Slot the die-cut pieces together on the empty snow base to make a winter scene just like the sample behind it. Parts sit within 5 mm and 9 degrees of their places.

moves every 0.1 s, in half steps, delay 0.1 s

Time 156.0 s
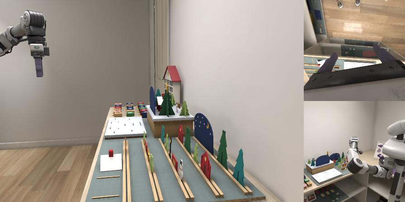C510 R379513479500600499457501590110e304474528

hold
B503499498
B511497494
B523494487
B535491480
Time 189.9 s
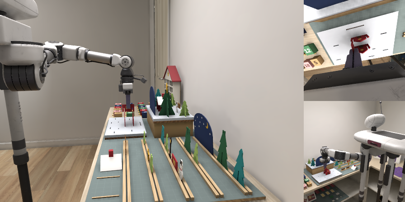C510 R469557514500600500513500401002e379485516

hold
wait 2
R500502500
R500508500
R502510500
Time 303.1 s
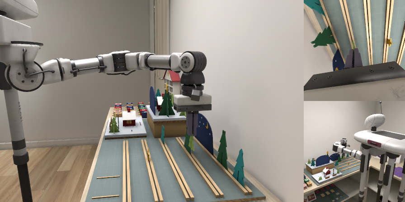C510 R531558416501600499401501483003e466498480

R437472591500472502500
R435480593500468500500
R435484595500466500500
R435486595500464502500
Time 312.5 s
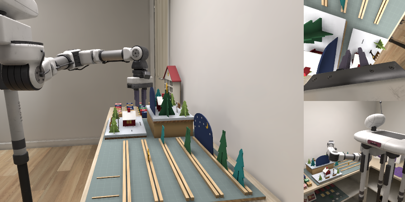C510 R488549485500600500418500443024e402494519

R547500438500538500500
R549500434498538498500
R555500428498538498500
R559506422500538500500
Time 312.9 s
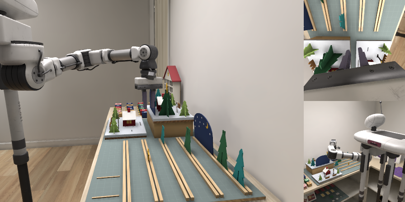C510 R496549474500600500407500464024e416495516

R557516424500532500500
R551530432500522500500
R534542456500512500500
R518548476
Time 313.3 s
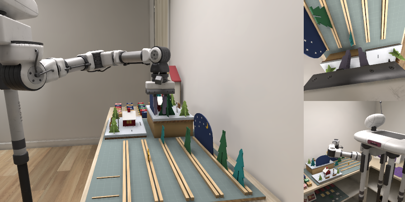C510 R509553457499600500401499487024e433496509

R506542492
R502530498
R500518500
R500510500
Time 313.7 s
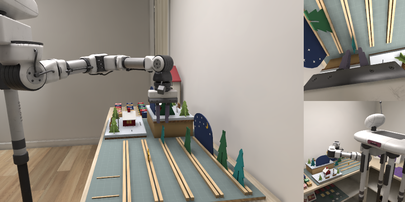C510 R510561455499600500401499487024e437500508

hold
hold
hold
R498512500500498498500e496516504
R498524500e496520504
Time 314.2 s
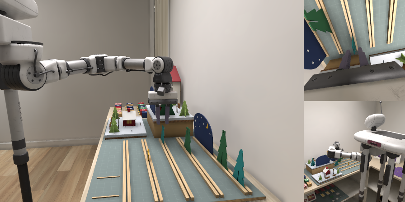C510 R510561455500600500401500487024e437501508

R498538500
R500542502
R500532500
R500518500
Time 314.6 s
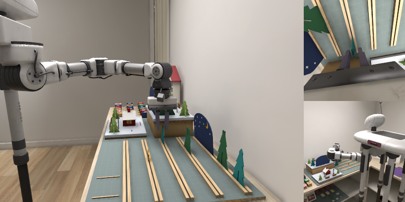C510 R510567455500600500401500486024e436505509

hold
R500502500
R500500500498500500476
hold
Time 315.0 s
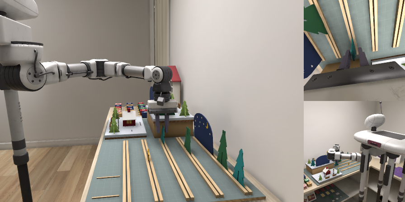C510 R510570455500600500401500486024e436506509

R500500500500500500500
hold
R500500500
hold
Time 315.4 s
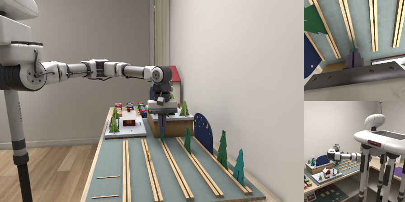C510 R510570455500600499401500487003e436506509

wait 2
R500482500
R498464502
R482446506
R460440512
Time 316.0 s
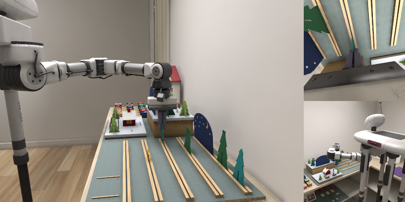C510 R509566456500600500401500487003e436504509

R434444531
R416454549
R411466565
R415476575
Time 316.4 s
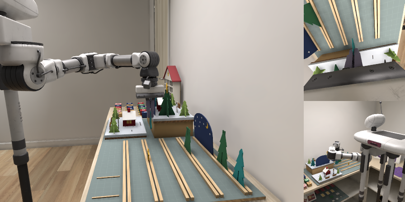C510 R496555463501600500401501487003e423499514

R421486581
R427496581
R443514568
R460532550
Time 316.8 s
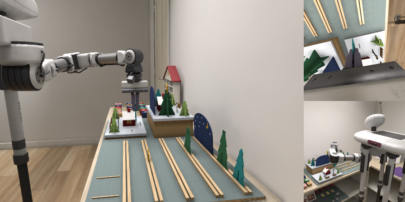C510 R480553479501600499401501487003e400498519

R480540526e472530504
R492538510e492526502
R498530500
R500518500
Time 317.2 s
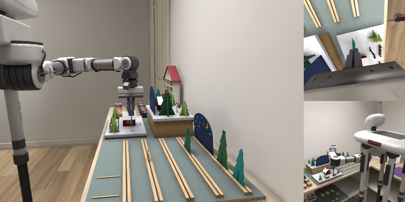C510 R476560484500600499401500487003e392503520

R500510500
R502506500
hold
hold
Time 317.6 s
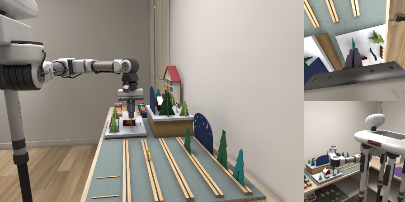C510 R476562484500600499401500487003e392504520

hold
R500502500
R500506500
R500510498
R500510498
